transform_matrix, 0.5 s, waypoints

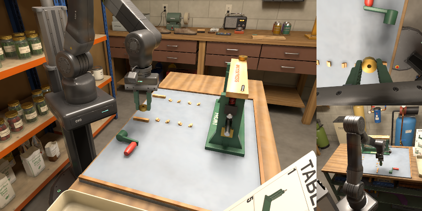R 456 81 97, 0 0 -100, -74 -68 0, 30. Base. Camera 1025 -314 468, -68 56 -47, 64 77 -1
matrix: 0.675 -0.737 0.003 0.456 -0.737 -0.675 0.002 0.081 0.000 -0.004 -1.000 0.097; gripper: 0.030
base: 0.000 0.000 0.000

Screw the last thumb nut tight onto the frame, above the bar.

matrix: 0.955 -0.297 -0.005 0.606 -0.297 -0.955 0.003 0.151 -0.006 -0.001 -1.000 0.201; gripper: 0.024
